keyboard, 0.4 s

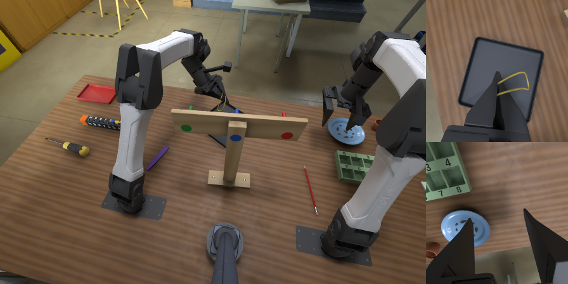R 402 507 417, -5 100 -1, -98 -5 20, 75. L 48 508 533, 56 79 -25, -60 18 -78, 0. Camera 634, 0 82 57, 100 0 0

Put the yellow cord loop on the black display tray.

L> d4 f45 w1 e3 j6
